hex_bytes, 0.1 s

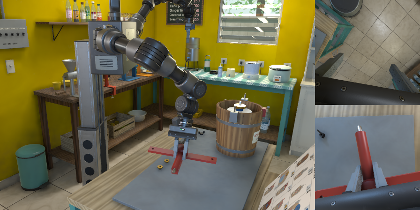R 95 506 931, -14 90 -41, -96 -2 29, 25. L 221 114 1930, 0 100 0, 12 0 99, 110. Base. Camera 640, 0 30 95, 100 -1 0

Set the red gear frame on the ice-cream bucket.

7977A56EB84B7E875BFC9800800800800800800000800800800
